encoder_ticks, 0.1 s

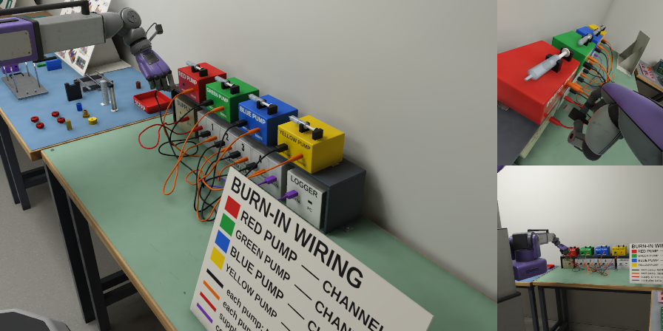R joints -39 86 168 -36 -83 111, 652 343 958, 18 15 -97, 44 -89 -6, 0, tips 19 35 104, 18 61 105, 7 32 69, -7 28 63, -17 31 56. Torso joints 704. Base. Camera 647 -1085 1530, 15 85 -51, 98 -18 -1
1608,3025,168,1642,1100,3306,0,19,35,104,18,61,105,7,32,69,-7,28,63,-17,31,56,704,0,0,2048

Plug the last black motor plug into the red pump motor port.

1608,3025,168,1642,1100,3306,0,20,45,98,20,53,101,7,32,69,-8,29,62,-17,31,57,704,0,0,2048
